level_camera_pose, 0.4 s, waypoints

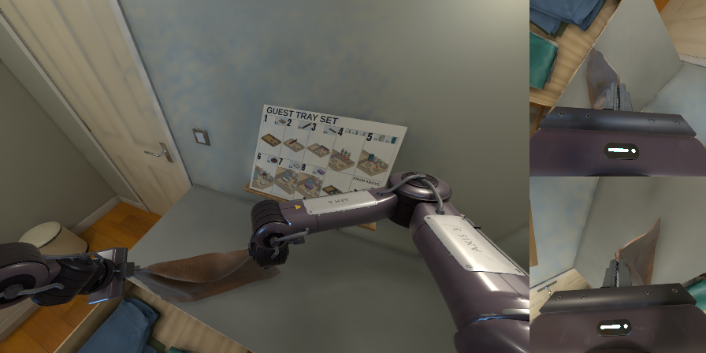R -9 557 274, -10 87 49, 28 50 -82, 4. L -379 553 186, -6 93 37, -22 -37 90, 3. Base. Head 0 43. Camera 1654, 0 68 73, 100 0 0
R498639319490587549528550418004 L405638297494593537478463590003 B500500500 E500500

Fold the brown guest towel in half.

R498639319490586549528550418000 L405638297494593537478463590000 B458513482
